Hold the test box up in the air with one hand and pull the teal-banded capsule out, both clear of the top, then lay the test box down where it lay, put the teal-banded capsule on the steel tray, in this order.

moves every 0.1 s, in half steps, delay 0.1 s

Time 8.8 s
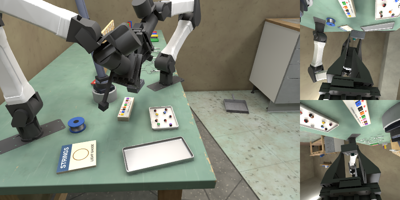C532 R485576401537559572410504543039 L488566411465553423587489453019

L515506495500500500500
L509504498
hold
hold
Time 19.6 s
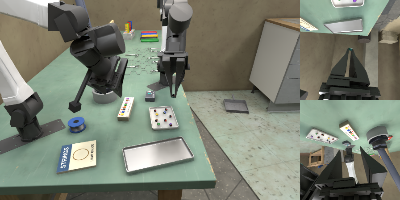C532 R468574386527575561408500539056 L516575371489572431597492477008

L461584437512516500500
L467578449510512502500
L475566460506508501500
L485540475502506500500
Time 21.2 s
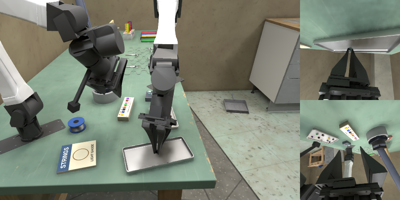C532 R468574386526575561408500540056 L504604347482577439594495466008

L500506498500498500500
hold
hold
L500506502500498500518
hold
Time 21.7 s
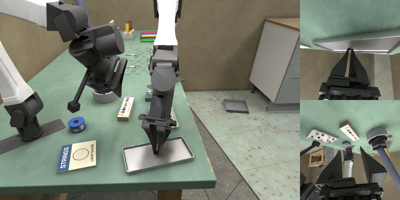C532 R468574386526575561408500540056 L504604347482577438594495467010

hold
hold
L502490500
L502472502
L504442511500500498500
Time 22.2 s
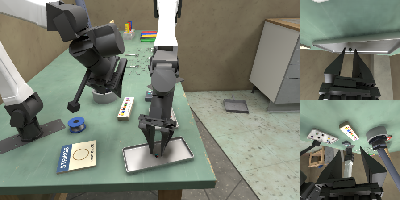C532 R468574386526575561408500540056 L504605347483577439594495467026

L506416522
L508406534
L510414543
L509438538
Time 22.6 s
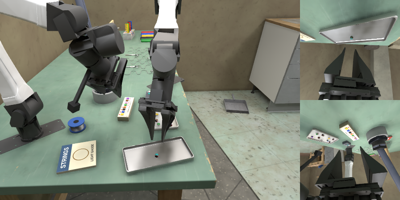C532 R468574386526575561408500540056 L505592350483577438594495467026

L506466522
hold
hold
L502496502
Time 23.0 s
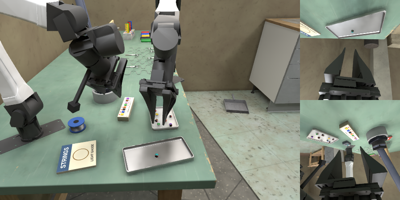C532 R468574386526575561408500540056 L505584355483577439594494467026

hold
hold
hold
hold
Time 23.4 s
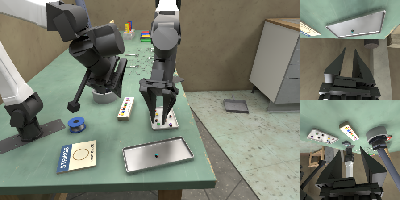C532 R468574386526575561408500540056 L505584355483577439594494467026

hold
hold
hold
hold
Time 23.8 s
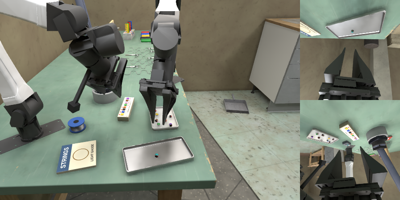C532 R468574386526575561408500540056 L505584355483577439594494467026

done
